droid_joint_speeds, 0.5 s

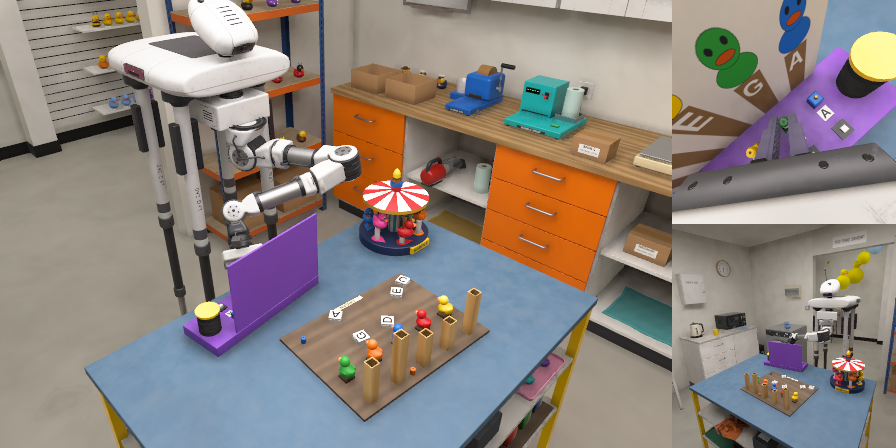R joints -23 96 101 136 -47 -81 -98, 605 -287 936, 58 -25 -78, -40 -92 0, 13. Torso joints 672. Base. Camera 1594 -923 1846, -61 60 -52, 70 71 0

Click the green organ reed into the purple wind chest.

[0.01, -0.03, 0.05, -0.02, 0.04, 0.00, 0.00, 1.00, 0.000, 0.000, 0.000, 0.000]
